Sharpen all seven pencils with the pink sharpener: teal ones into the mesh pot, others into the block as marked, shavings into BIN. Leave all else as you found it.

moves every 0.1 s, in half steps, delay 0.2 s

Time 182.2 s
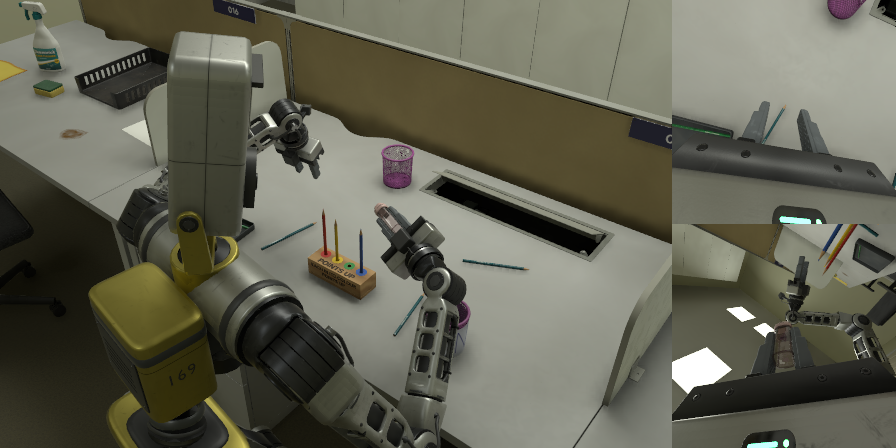C536 R514694525458493590437574476021e517734416 L469724613515592535588504452040e402699562

R500518510534498413500 L389540534477426492500
R501518509532498421500 L389542527478426493500
R501512504524498444500 L389542519478426493500
R500508503513498466500 L388544511479426495500e461506486
R498504501506500484500 L386542502479424495500e462506485
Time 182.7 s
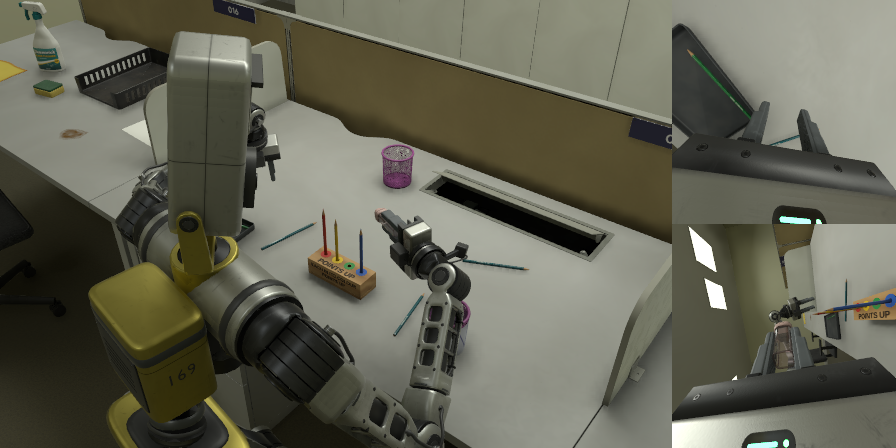C536 R514699527454499589511599506021e518732418 L438735623503598520597492522040e391700560

L390542497480426497500
L407534492482436498500
L429528489484450499500
L455516492493470500500
L482506495498488501500
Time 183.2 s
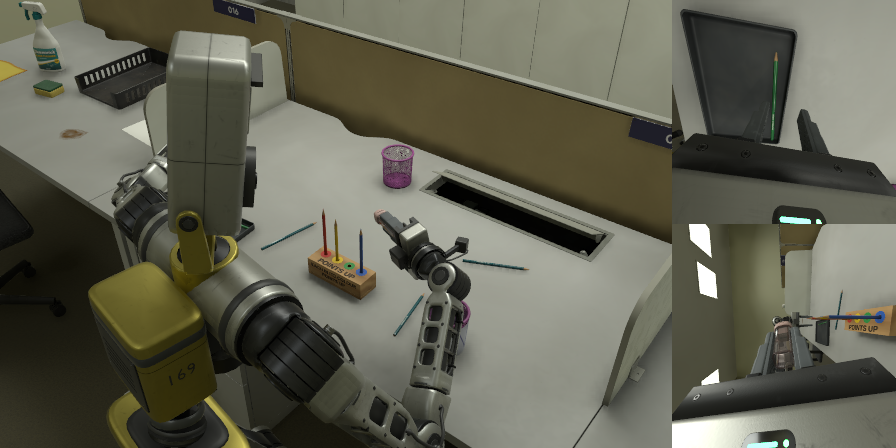C536 R514700527454500589521597511021e519732418 L409746622500600502562498578040e381701556

L497502500498498501500
hold
L500500500
hold
hold
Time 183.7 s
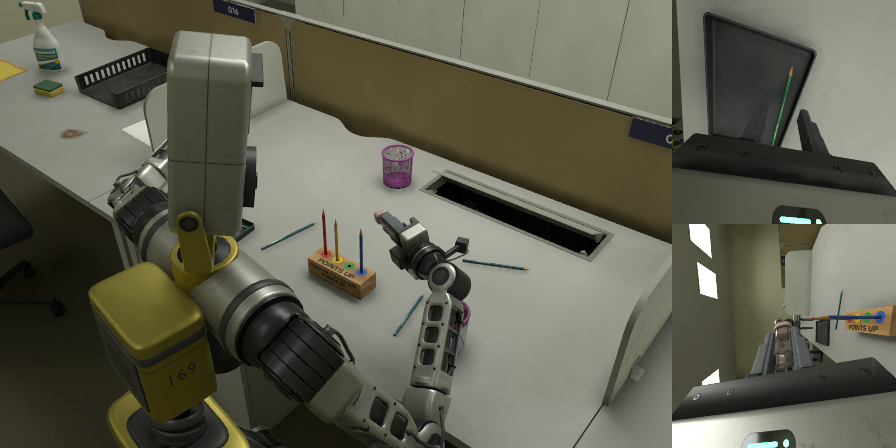C536 R514700527454500589521597511021e519732418 L405747621500600500554501584040e379701555

hold
L502508499500500500472
L502520499
L500536500
L500546500
L500550500
L500544500
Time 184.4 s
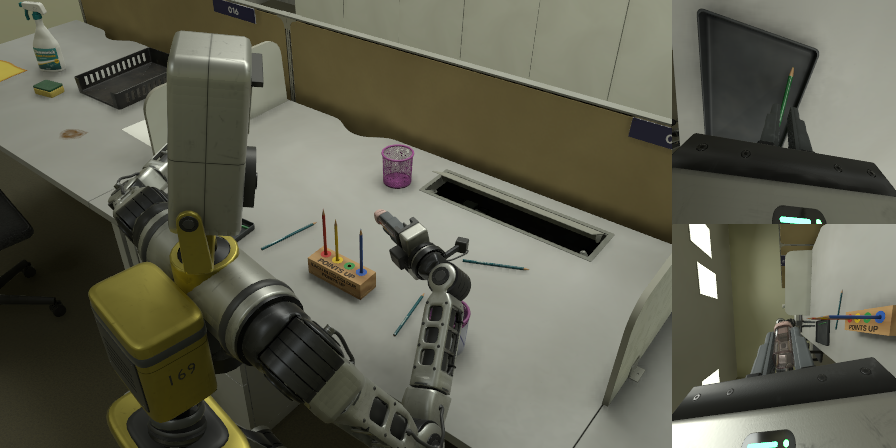C536 R514699527454500589521597511021e519732418 L406752621500600500554500584012e379702555

L500530500
L500514500
hold
L500504500
L500504500500500500488
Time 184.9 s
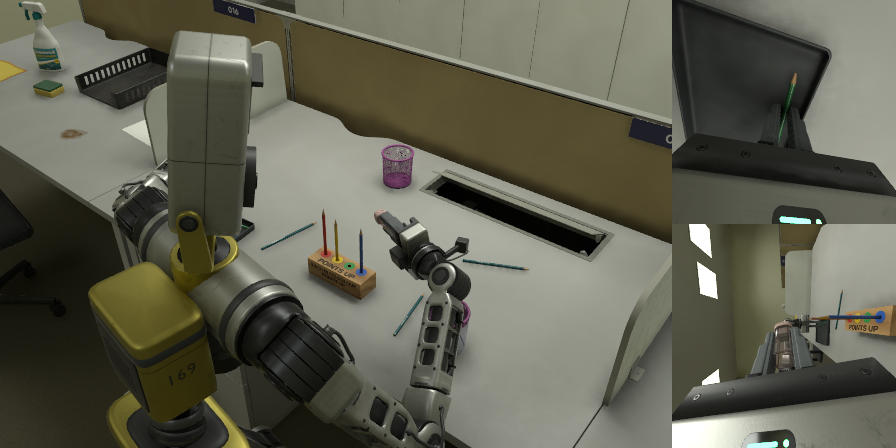C536 R514699527454500589521597511021e519732418 L406761621500600500554500584012e381705554

hold
hold
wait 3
L500490500
L500476500
L503454500500502500500e495492503
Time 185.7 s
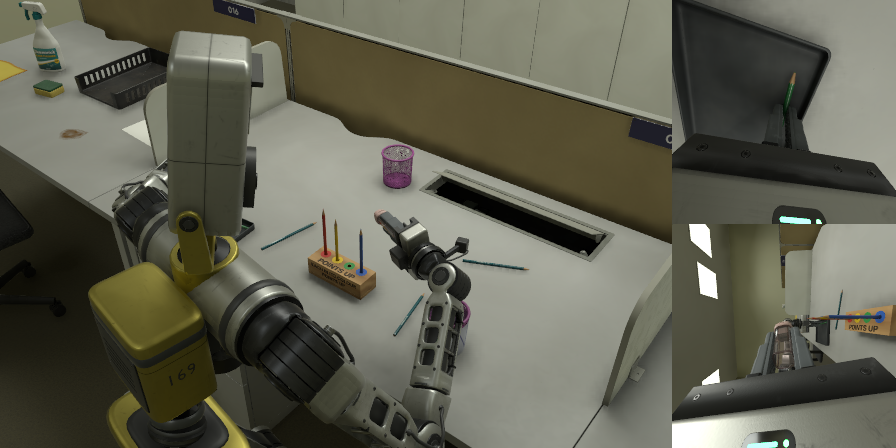C536 R514700527454500589521597511021e519732418 L406761621500600500554500584006e381705554

L509442499502508499500
L530444491506526498500
L555450484510548498500
L579450476513568498500
L594446470518582497500
